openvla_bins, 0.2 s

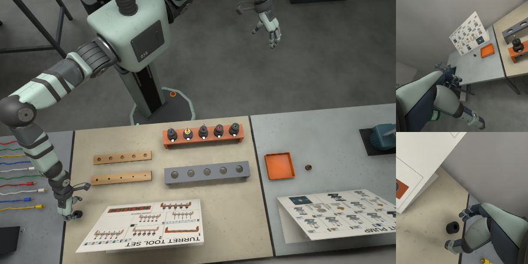R -514 322 958, 1 33 94, -23 92 -32, 56, tips 12 5 104, 20 74 105, 5 74 105, -8 34 55. L 264 -376 912, 0 34 94, -71 -66 24, 81, tips 13 10 103, 18 -89 104, 3 -89 105, -11 -90 102. Base. Camera 1087, 0 -34 -94

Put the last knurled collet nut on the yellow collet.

112 142 138 128 128 128 177 128 128 128 128 128 128 128 128 128 128 128 128 128 128 128 128 128 128 255 128 128 128 128 128 128 128 128 128 128 128 128 128 128 128
